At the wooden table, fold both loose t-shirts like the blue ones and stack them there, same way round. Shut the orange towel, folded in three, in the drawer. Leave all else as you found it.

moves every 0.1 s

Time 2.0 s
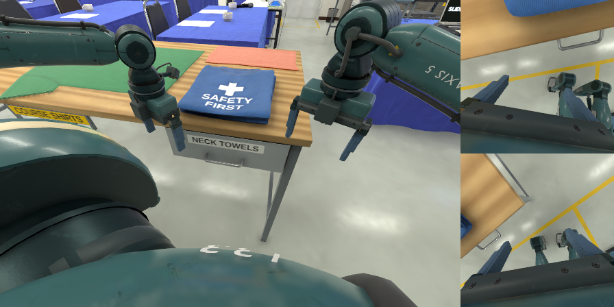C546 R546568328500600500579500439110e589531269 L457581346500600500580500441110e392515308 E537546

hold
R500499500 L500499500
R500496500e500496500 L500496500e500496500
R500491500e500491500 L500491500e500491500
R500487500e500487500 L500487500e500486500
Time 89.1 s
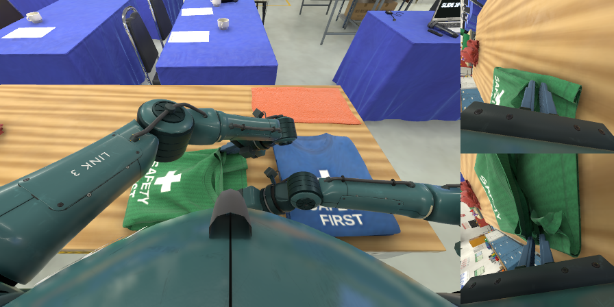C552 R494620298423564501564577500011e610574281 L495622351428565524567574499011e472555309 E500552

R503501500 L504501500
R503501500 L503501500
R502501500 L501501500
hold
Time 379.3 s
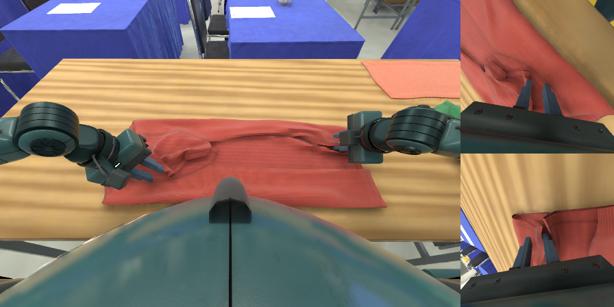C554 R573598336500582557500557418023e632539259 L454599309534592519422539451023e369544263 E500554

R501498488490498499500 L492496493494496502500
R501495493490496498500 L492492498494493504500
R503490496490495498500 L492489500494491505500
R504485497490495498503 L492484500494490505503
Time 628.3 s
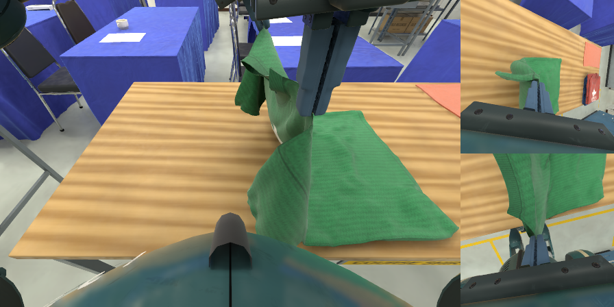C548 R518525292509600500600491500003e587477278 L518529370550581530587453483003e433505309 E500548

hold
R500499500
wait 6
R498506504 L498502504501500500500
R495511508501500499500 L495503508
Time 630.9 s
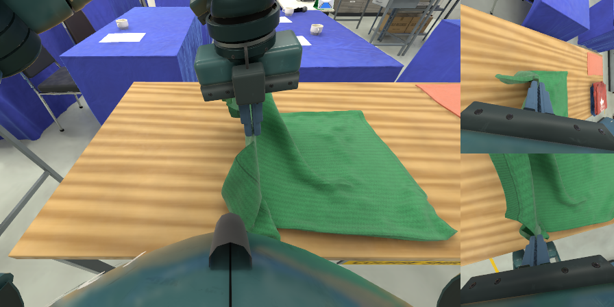C548 R507548310514599508599486499003e572482292 L507537387550578539587455478003e430513312 E500548

R494513510501501499500 L493506510502500500500
R493512510502501499500e489501504 L493505509502500500500
R493512510502500499500e489501504 L494506509502499500500
R494512510e489503505 L494506510502499501500
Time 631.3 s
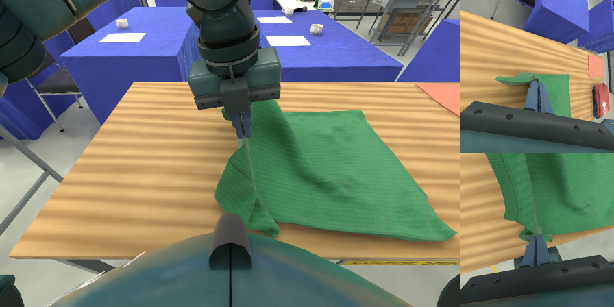C548 R504554314516598510599484498003e567483294 L504540391550577541587456477003e429516312 E500548

R494513511501500499500e490505506 L493507510502500501500
R494512511502500499500 L494507510502500500500
R493512510502500499500 L493507510502499500500
R493512510502500499500 L493507510502499501500
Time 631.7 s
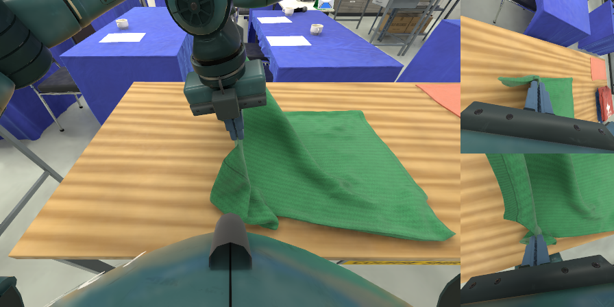C548 R501560320517598512598483498003e562486297 L501543396549576544587458476003e429518313 E500548

R494512510 L493507510502500501500e500501500
R494512511501500499500 L494507509502500500500
R494512511501500499500 L494507510502500500500
R493512511502500499500 L493508510502500500500
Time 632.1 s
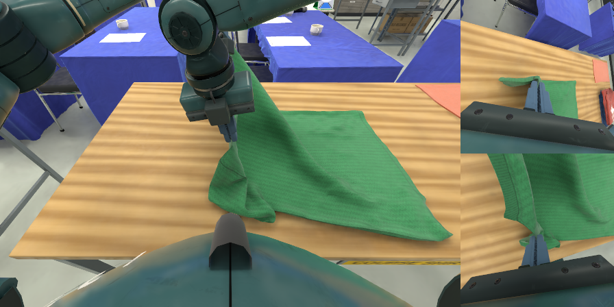C548 R498566324519597514598481497002e558489300 L498547400548575546588459475003e430519313 E500548

R493512510502500499500 L494508510502499500500
R493511510502500499500 L493508510502499501500
R493511511 L493508510502500501500
R494511510501500499500 L494508509502500500500
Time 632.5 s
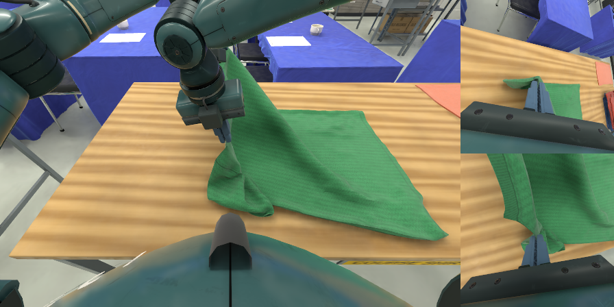C548 R495571329520597516598480497002e553492302 L495551404547574548588461474003e430522314 E500548

R497507506 L496505506
R499502502 L498501502501499500500
hold
hold
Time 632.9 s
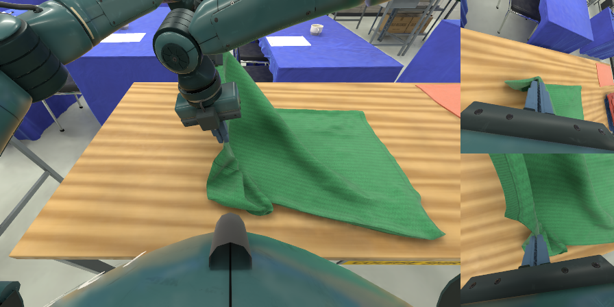C548 R494572331521596517598479497002e551494303 L494552406547573549588461474003e430523314 E500548

hold
hold
hold
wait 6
R497503499 L497507500
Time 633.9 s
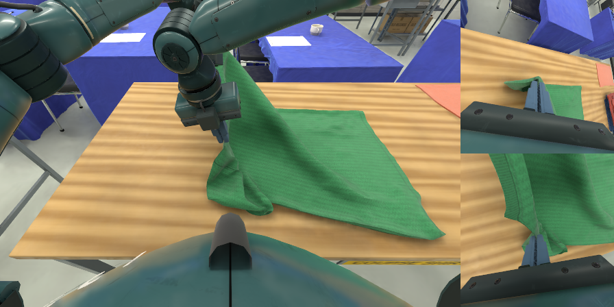C548 R494572331521596517598480497002e551494303 L494552406547573550588461474003e430523314 E500548

R494506498 L495515500499500501500
R493508497 L493518500
R493508497 L494517499499499501500
R493508496501500500500 L493516499499499501500
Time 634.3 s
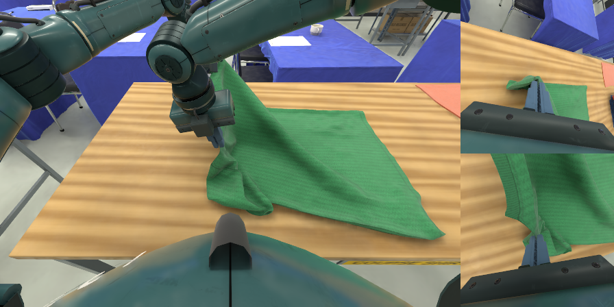C548 R491576329521596517598480497002e548495304 L491560405545575549589462475003e428526314 E500548

R493508496e491501499 L493517499499500501500
R493508496e491501499 L494517498499500501500
R493507496e492502500 L493516498499499501500
R493508495 L493516498498499501500
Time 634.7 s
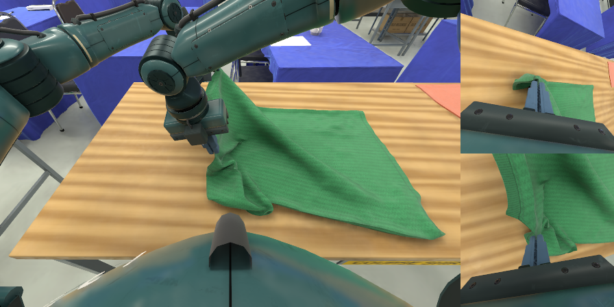C548 R488579328521596517598480496002e544496304 L488567404544576548590463477003e425529314 E500548

R492508494 L493516497498500501500
R492508494499501500500 L493516497498500501500
R492508493499501499500 L493515495497499501500e495502499
R492509493499500499500 L493515493496499501500e494500498
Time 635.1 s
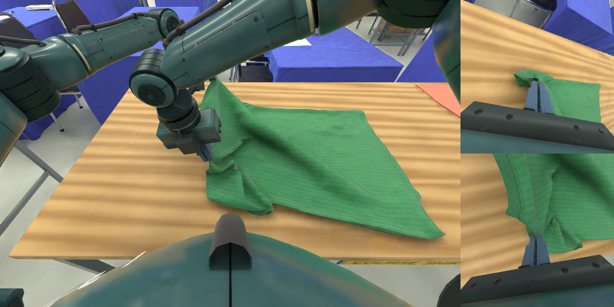C548 R484583325522596516598479496003e540498304 L485574402543579545590463479003e423531313 E500548

R492509492498500499500 L492514493497500500500
R492509491 L492514492497500501500
R492509491499500499500 L492515491496500501500
R492509491 L493515490496500501500
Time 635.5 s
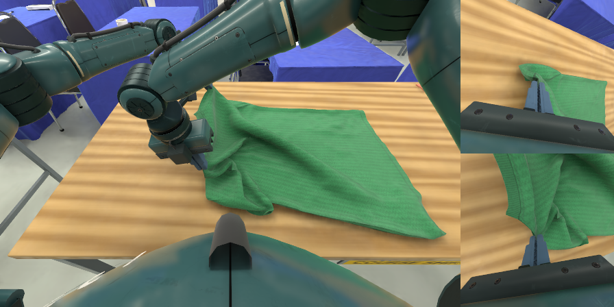C548 R481586321523596514597477496003e536500304 L481580399542581541591463481003e419532313 E500548

R492509491499500500500 L492515490497499501500
R492509491499500499500 L492514491497499501500
R492508491499500499500e493513505 L492514491497500500500
R492509490498500499500e495515506 L493514491496500500500
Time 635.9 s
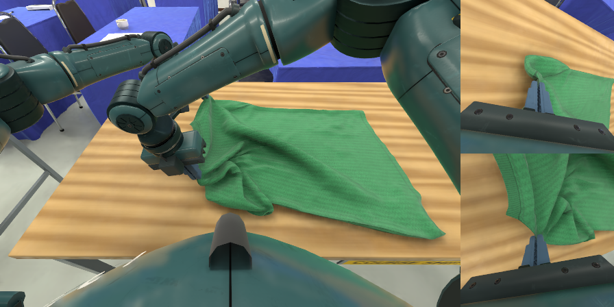C548 R477591317524596512597476497003e532505305 L478587395541583537591463483003e415535311 E500548

R492509491e495515505 L493514491496500501500
R492509490498500500500e495516505 L493514490496500501500
R492509490498500500500e494515504 L492514491496499501500
R492509490498500500500 L492514491495499501500
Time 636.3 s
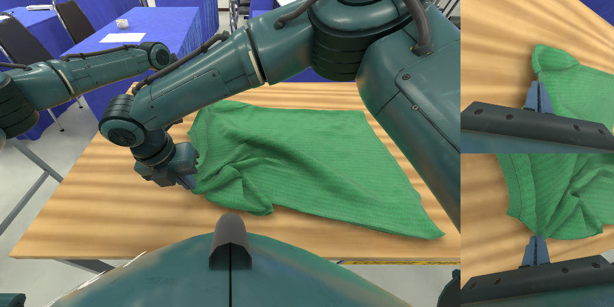C548 R474594313525596510597476497003e530511307 L475592391540586533592463486003e412537310 E500548

R491508490e492514502 L492514490495500501500
R491508490498500499500e493518503 L492514490496500501500
R492509489e492515501 L493513490496500501500
R492509489498500500500e493515501 L493513489496500501500
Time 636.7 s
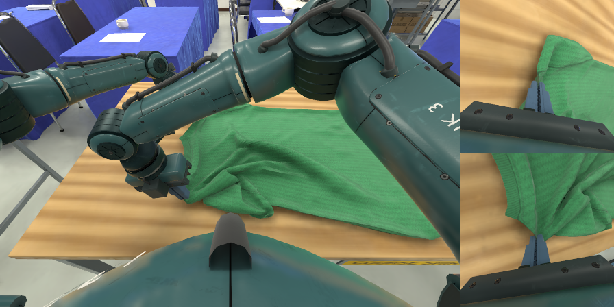C548 R470598308526596507597475498003e527517308 L471599386538589527592464489003e410539309 E500548

R492508490498500500500e495517502 L493512490496500501500
R495505494e498513502 L495508494497500501500
R499502497e500505501
hold
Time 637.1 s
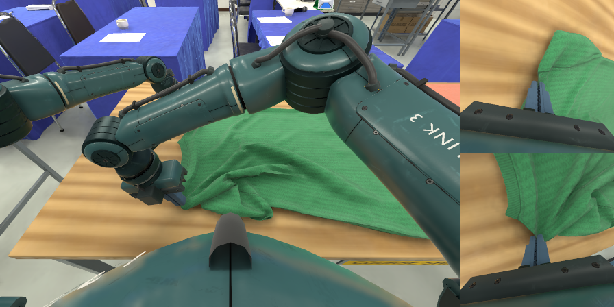C548 R468600305526597505597474498003e525522308 L470601384537590524593464490003e408540308 E500548

hold
hold
R500500500500500500506 L500499500500500500506
R500499500500500500512 L500499500500500500512
L500499500
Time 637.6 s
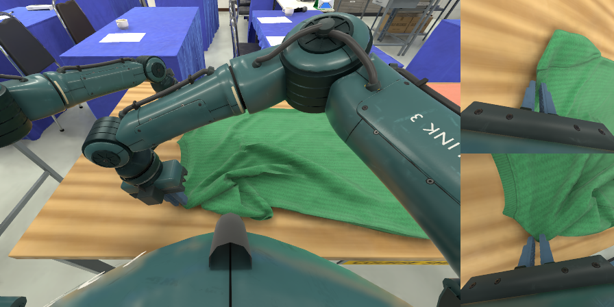C548 R468600305526597505597475498015e526522308 L470601384537590524593464490014e408540308 E500548

R500498501500500500508 L500499500500500500508
L500499500
R500499500 L500499500
hold
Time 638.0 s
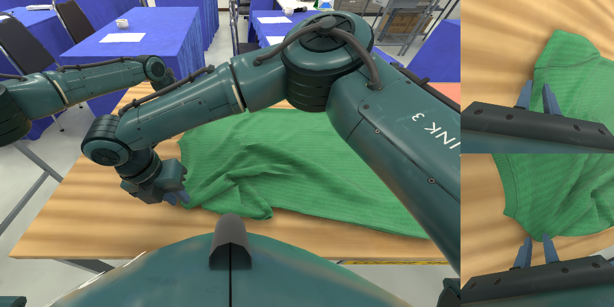C548 R468600305525597505597475498023e526522308 L470601384537590524593464490022e408539308 E500548

hold
hold
R496482499500500505505 L494484497500500500505
R493465497500499510508 L488469493500500500509
R496463498500497511500 L486466489501502501500
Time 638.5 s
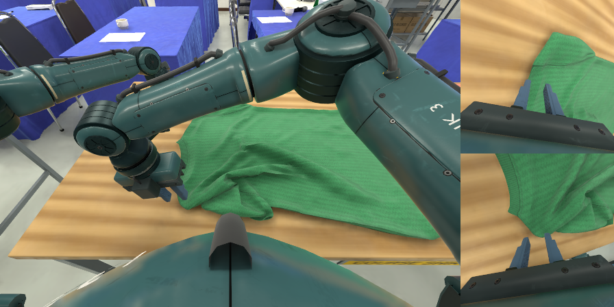C548 R467592305518598506598482499031e529518309 L467594382537590524593464490031e405536307 E500548

R501471499499494509500e521483503 L486472488501506503500e487483490
R508476501498492505500 L484477487501510506500
R515478501498490502503 L482480484501512508503
R523480502499488502500 L481481482501513508500
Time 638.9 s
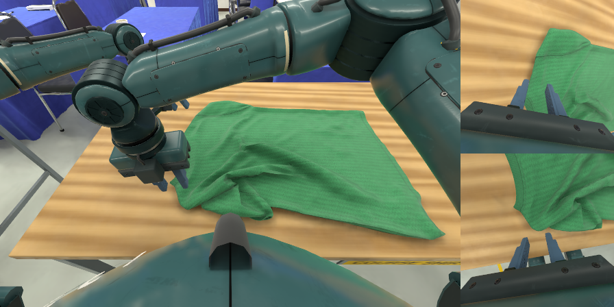C548 R470580305509599505599491511034e539512310 L460583377533592521593472477034e399530303 E500548

R530481503499488501500 L480482481501513508500
R536483504498488501500 L480483480501513508500
R540484504498488501503 L479485479501514508500
R544486504499489501500 L480487478501514508500
